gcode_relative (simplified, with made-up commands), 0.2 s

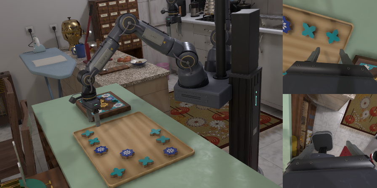R 396 -202 317, 0 0 -100, 0 -100 0, 110. L 323 636 68, 0 0 -100, 97 -24 0, 67. Base. Camera -731 1443 694, 62 -69 -36, -77 -63 -11

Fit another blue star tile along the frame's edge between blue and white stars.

T2 G91 G1 X-37.4 Y27.0 Z0.0 A-0.1 B0.0 C-2.3 S66.7
